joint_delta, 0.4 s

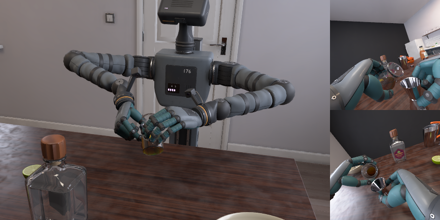R joints 107 52 -111 121 -149 38 -35, 511 -36 96, 27 79 -54, 95 -33 0, 11, tips 15 28 124, 15 62 126, 7 45 63, -10 43 56, -22 42 51. L joints 91 44 -95 97 2 -9 108, 578 -2 134, 40 -66 -63, -66 27 -70, 49, tips 15 -13 124, 21 -76 125, 4 -77 125, -13 -75 121, -28 -73 109. Torso joints 678. Camera 1306 175 486, -92 -18 -35, -21 98 3

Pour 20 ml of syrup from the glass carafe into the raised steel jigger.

R500500500500501500500489t501514497i502486496m500499500r500500500l501499501 L504499498500503500501485t501483498i500508499m500505499r500502500l500500500
